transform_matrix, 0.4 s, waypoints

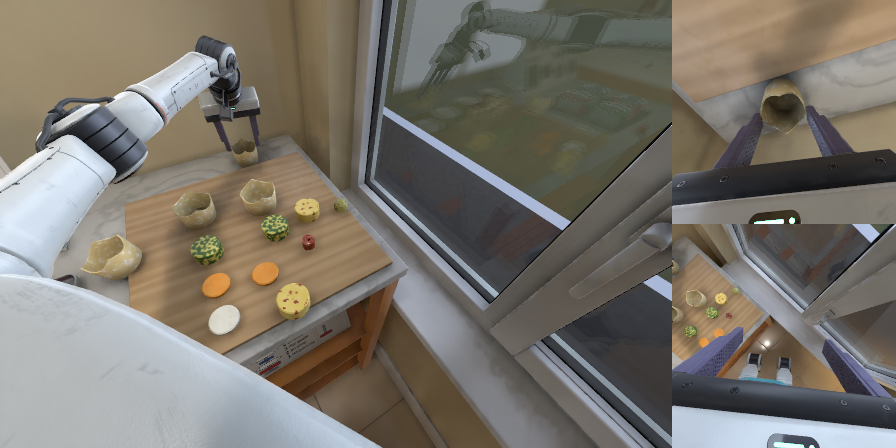R 347 -51 536, 34 0 -94, 0 -100 0, 128. L 642 568 61, 25 26 -93, -72 70 0, 70. Head 25 48. Camera 141 33 463, 61 28 -74, 42 -91 0
right matrix: 0.941 0.000 0.340 0.347 0.000 -1.000 0.002 -0.051 0.340 -0.002 -0.941 0.536; gripper: 0.128
left matrix: -0.650 -0.717 0.252 0.642 -0.668 0.698 0.260 0.568 -0.362 0.001 -0.932 0.061; gripper: 0.070
head: 0.437 0.838

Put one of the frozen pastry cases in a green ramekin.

right matrix: 0.941 0.003 0.340 0.347 0.002 -1.000 0.003 -0.051 0.340 -0.002 -0.941 0.536
left matrix: -0.652 -0.716 0.249 0.642 -0.671 0.698 0.250 0.568 -0.353 -0.004 -0.936 0.091
head: 0.435 0.839
